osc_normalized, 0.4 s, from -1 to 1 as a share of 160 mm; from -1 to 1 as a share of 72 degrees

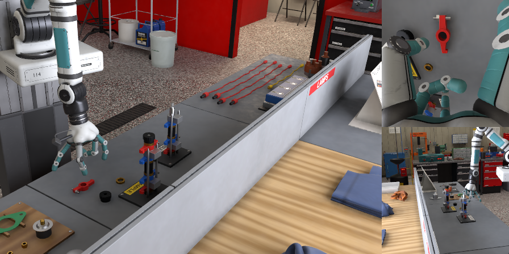R 425 -12 890, 22 7 -97, -70 71 -10, 139, tips 0 -59 146, 108 -35 132, 67 92 132, -35 48 147, 20 6 93. Camera 1576 -612 1670, -66 60 -44, 65 75 5

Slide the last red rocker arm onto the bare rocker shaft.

[0.034, -0.236, -0.103, 0.032, -0.025, -0.205, -0.75, 0.000, 0.000, 0.000, 0.000, 0.000, 0.000, 0.000, 0.000, 0.000, 0.000, 0.000, 0.000, 0.000, 0.000, 0.000]
